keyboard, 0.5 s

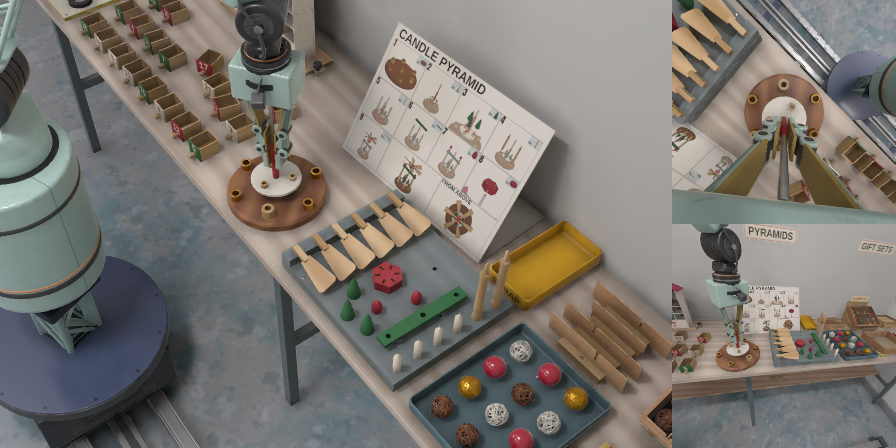R -131 1191 1222, 0 100 0, -95 0 32, 12. Base. Camera 1281, -1 75 66, 100 1 0

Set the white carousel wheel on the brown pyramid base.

> f3 z13
